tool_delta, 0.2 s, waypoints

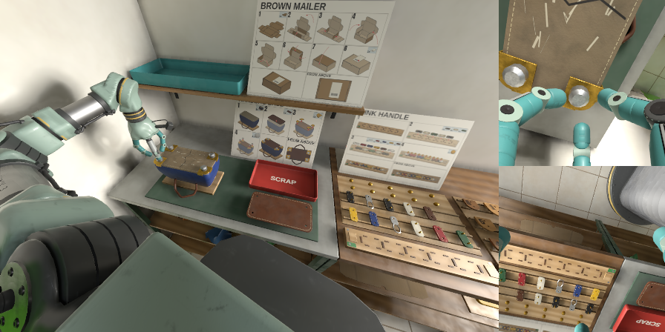R 455 298 8, 0 100 0, -86 0 50, 142, tips 0 -82 147, 71 41 147, -71 41 147. L -362 432 482, 0 100 0, 58 0 -81, 36, tips 0 26 147, 22 -13 147, -22 -13 147. Base. Camera 1415, 0 72 69, 100 0 0

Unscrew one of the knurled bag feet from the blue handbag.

R500500500 L500496517500500500489t500494498i493504497m507504497 B500500500
